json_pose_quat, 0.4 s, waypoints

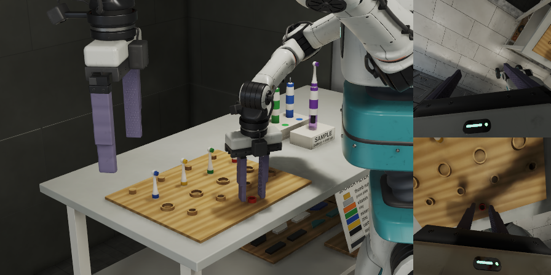R 340 -183 30, 3 -5 -100, -87 -49 0, 40. L 471 422 392, 0 0 -100, 0 -100 0, 128. Base. Camera 178 1340 769, 16 -92 -36, -99 -17 -2
{"right": {"position": [0.340, -0.183, 0.030], "rotation": [0.016, 0.862, -0.506, 0.028], "gripper": 0.040}, "left": {"position": [0.471, 0.422, 0.392], "rotation": [0.000, -1.000, 0.000, 0.000], "gripper": 0.128}, "base": [0.000, 0.000, 0.000]}

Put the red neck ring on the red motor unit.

{"right": {"position": [0.340, -0.183, 0.023], "rotation": [0.015, 0.862, -0.506, 0.028], "gripper": 0.000}, "left": {"position": [0.470, 0.422, 0.392]}}
